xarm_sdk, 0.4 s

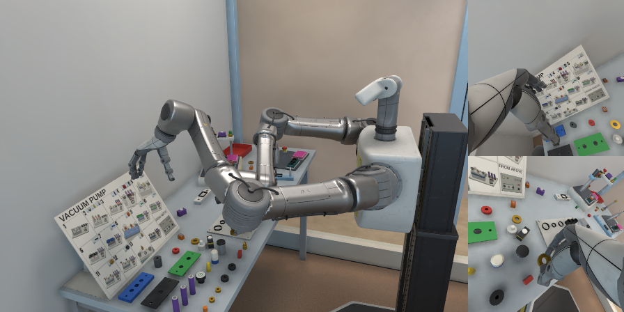R 527 185 859, -9 15 -98, 56 -81 -18, 11, tips 17 32 123, 18 72 123, 7 47 72, -11 44 63. L 743 302 1112, 0 0 -100, -100 0 0, 104, tips 9 10 133, 25 -112 135, 6 -113 135, -11 -113 131. Base. Camera 145 1240 1583, 31 -88 -36, -95 -31 -5
right.set_servo_cartesian([526.6, 184.8, 859.1, -169.8, -0.5, 34.4])
right.set_gripper_position(92)
right.move_thumb(16.6, 32.2, 122.8)
right.move_index(17.9, 72.2, 123.5)
right.move_middle(6.5, 47.1, 71.6)
right.move_ring(-10.6, 44.2, 63.3)
left.set_servo_cartesian([742.9, 302.3, 1112.2, 179.9, -0.1, -90.0])
left.set_gripper_position(850)
left.move_thumb(8.8, 9.9, 133.1)
left.move_index(24.9, -112.4, 134.9)
left.move_middle(6.5, -112.6, 135.3)
left.move_ring(-11.3, -113.2, 131.3)
base.move(0.0, 0.0, 0.0)

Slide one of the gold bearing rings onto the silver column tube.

right.set_servo_cartesian([528.5, 96.5, 911.6, -169.7, -0.1, 52.1])
right.set_gripper_position(0)
right.move_thumb(17.6, 42.7, 119.2)
right.move_index(19.0, 63.5, 120.3)
right.move_middle(7.0, 47.6, 68.6)
right.move_ring(-10.6, 45.0, 61.4)
left.set_servo_cartesian([743.0, 301.9, 1112.1, 179.9, 0.0, -90.0])
base.move(0.0, 0.2, 0.0)
